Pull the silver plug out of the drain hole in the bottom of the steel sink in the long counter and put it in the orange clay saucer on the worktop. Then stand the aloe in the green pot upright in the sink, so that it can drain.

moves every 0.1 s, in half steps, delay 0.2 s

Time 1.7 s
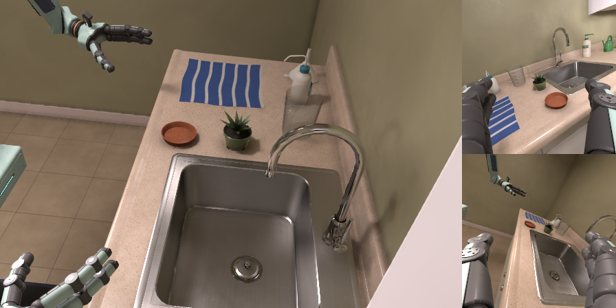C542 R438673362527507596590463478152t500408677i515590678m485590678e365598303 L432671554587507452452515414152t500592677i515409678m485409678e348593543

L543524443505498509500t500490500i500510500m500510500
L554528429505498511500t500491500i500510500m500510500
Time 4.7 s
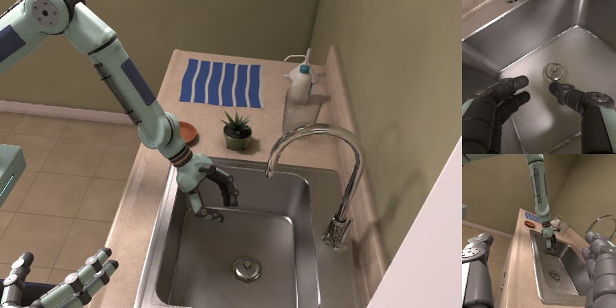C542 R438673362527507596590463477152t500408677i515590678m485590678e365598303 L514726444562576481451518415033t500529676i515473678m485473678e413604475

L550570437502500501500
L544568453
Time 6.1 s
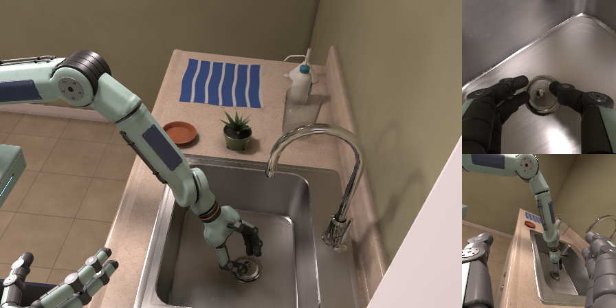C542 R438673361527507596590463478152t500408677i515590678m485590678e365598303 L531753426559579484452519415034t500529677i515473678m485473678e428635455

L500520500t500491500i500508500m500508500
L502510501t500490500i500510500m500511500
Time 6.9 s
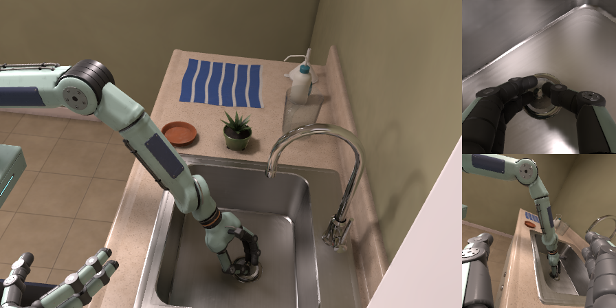C542 R438673361527507596590463478152t500408677i515590678m485590678e365598303 L532758426559579484452519415006t500515674i515493673m485481677e430640454

L501500502t500480490i500503499m500523490
Lt500477488i500506497m500526489
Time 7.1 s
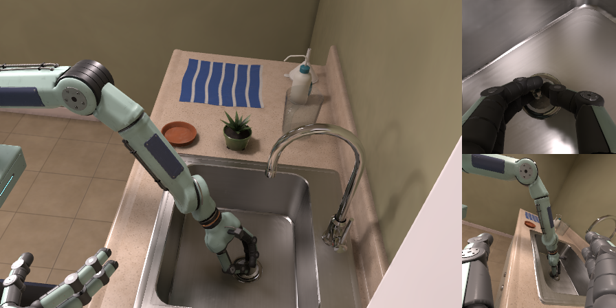C542 R438673361527507596590463477152t500408677i515590678m485590678e365598303 L531758426559579484452519415003t500514674i515497672m485481677e429640454

L501496502t500475486i500506497m500528488
L501490502t500474487i500506498m500529488
L499480502t500476487
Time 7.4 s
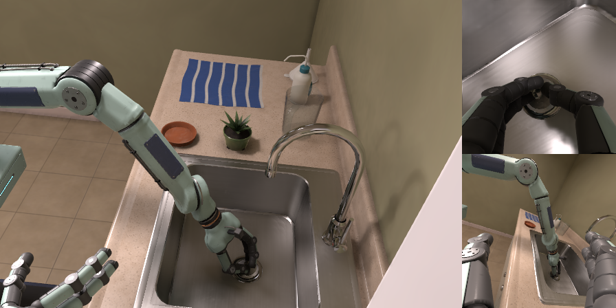C542 R438673361527507596590463478152t500408677i515590678m485590678e365598303 L531758426559579484452519415001t500514674i515499670m485480677e429640454

L498472501t500477489i500503499
L496462499t500484493i500501500m500526490
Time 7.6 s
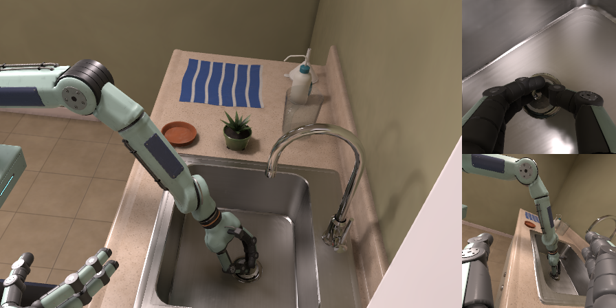C542 R438673361527507596590463478152t500408677i515590678m485590678e365598303 L531757426559579484452519415000t500513674i515501670m485480678e429640454

L492448500t500489496i500497502m500522492
L487434504t500495498i500493503m500518494
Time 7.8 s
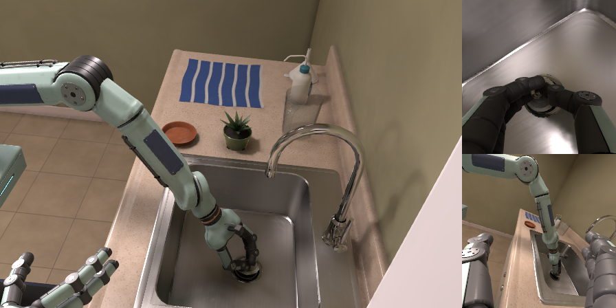C542 R438673362527507596590463478152t500408677i515590678m485590678e365598303 L531754426560579484452519414000t500511674i515500671m485479679e429637455

L481432506t500499500i500490504m500514495
L483440505
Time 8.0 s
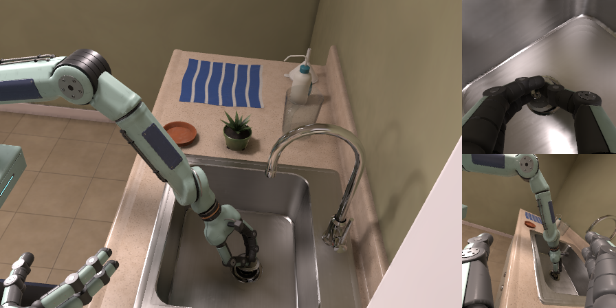C542 R438673361527507596590463478152t500408677i515590678m485590678e365598303 L531749426560579484452519415000t500512674i515499671m485479679e427633456

L486454502t500498499m500515494
L492472500m500512496
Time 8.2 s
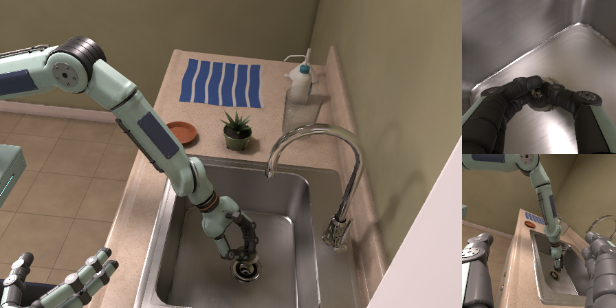C542 R438673361527507596590463478152t500408677i515590678m485590678e365598303 L529742427560579484452519415004t500514675i515494674m485479679e425626457

L496490501t500495498i500499501
Lt500493497m500511496
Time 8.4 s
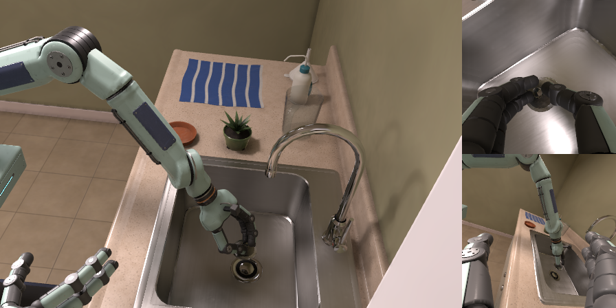C542 R438673361527507596590463478152t500408677i515590678m485590678e365598303 L527736427560579484452519415008t500516676i515490675m485481678e423622458

L501500502t500492497i500501500m500512496
hold
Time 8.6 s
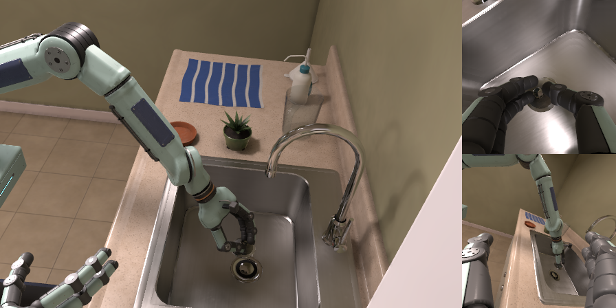C542 R438673361527507596590463478152t500408677i515590678m485590678e365598303 L527735427559579484452519415009t500517676i515490675m485481678e423621459

L499496502
L495484504
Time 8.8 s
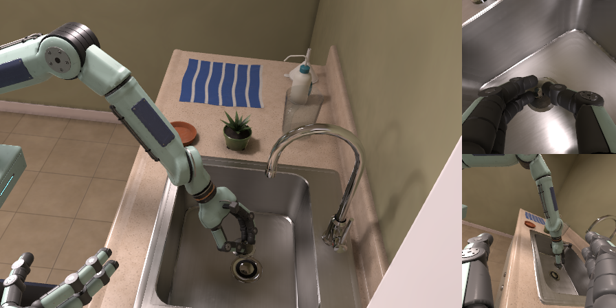C542 R438673361527507596590463478152t500408677i515590678m485590678e365598303 L527735427559579484452519415008t500516676i515489676m485481678e423621459

L488468510500498500500
L476454524t500494498
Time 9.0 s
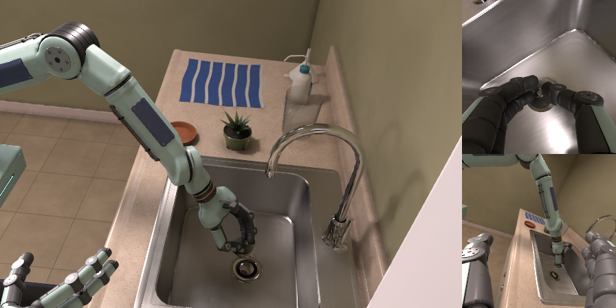C542 R438673361527507596590463478152t500408677i515590678m485590678e365598303 L527735427559579484452519415008t500516676i515490676m485481679e423621459

L468446539500496500500
L459444556500494500500
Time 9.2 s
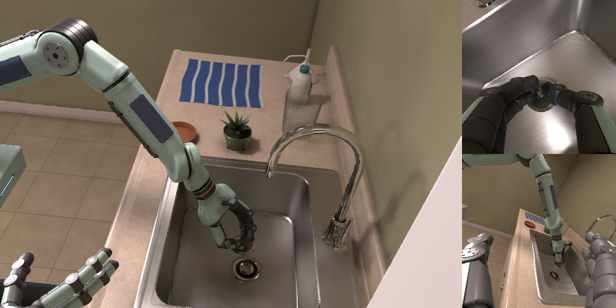C542 R438673361527507596590463478152t500408677i515590678m485590678e365598303 L526732428560579484452519414008t500516676i515490676m485481679e421618460

L453448573501490502500t500492498m500513495
L451452580501490502500t500490496i500502499m500515494
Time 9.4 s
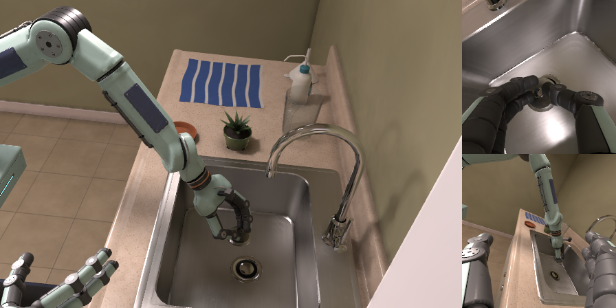C542 R438673361527507596590463478152t500408677i515590678m485590678e365598303 L522726432560579485453519414008t500516676i515490676m485481679e418612462

L452456583501488502500t500489496i500503499m500516494
L453460587500488500500t500488495i500504498m500517493
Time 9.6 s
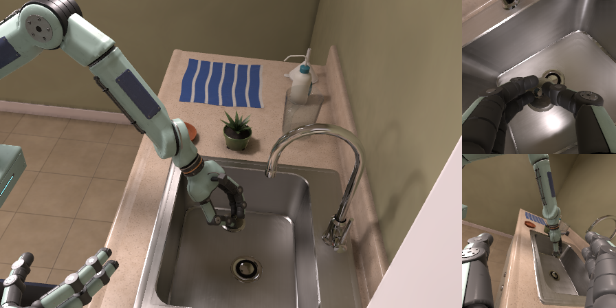C542 R438673361527507596590463478152t500408677i515590678m485590678e365598303 L517721440560579487456519412008t500516676i515490676m485481679e413605465

L453464587500488500500t500487495i500504499m500519493
L453466587501486502500t500489496i500502500m500517493
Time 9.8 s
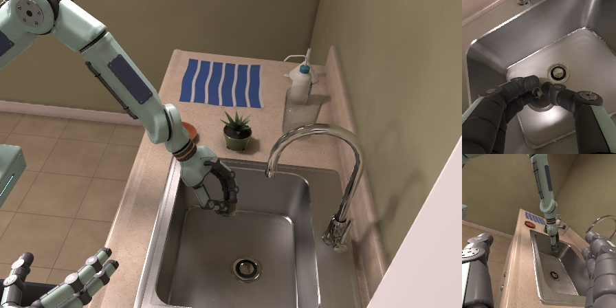C542 R438673361527507596590463478152t500408677i515590678m485590678e365598303 L513717446561579489458519411007t500515676i515491675m485481679e408599468

L453466587501486502500m500518493
L451466588501486502500t500490496i500499500m500516494
